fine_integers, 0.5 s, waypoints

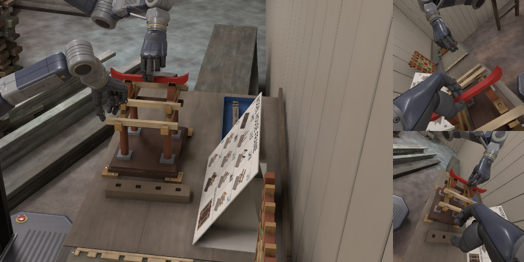R 452 -250 288, 0 -1 -100, 34 94 -1, 28, tips 15 25 124, 24 68 125, 6 68 125, -10 40 66, -22 39 60. L 522 -2 285, 1 -1 -100, 1 100 -1, 9, tips 15 -35 123, 24 -59 125, 6 -59 124, -10 -43 56, -22 -42 51. Base. Camera 811 -1498 1026, -8 85 -52, 99 11 3
45248,-25012,28767,5371,30912,-101,2778,1514,2546,12418,2396,6846,12535,632,6803,12517,-1014,4022,6594,-2170,3935,5961,52219,-181,28531,122,31286,-151,922,1501,-3509,12327,2359,-5928,12483,637,-5936,12426,-1007,-4312,5553,-2190,-4205,5087,0,0,0

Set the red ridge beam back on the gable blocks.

45237,-25017,28766,5348,30897,-81,2789,1444,2536,12420,2393,6851,12533,629,6795,12515,-1019,4013,6592,-2098,3947,5909,52193,-67,26870,136,31283,-142,0,1596,-4831,11890,2267,-5304,12247,591,-5246,12097,-1020,-4342,5533,-2135,-4162,5116,9,4,-1
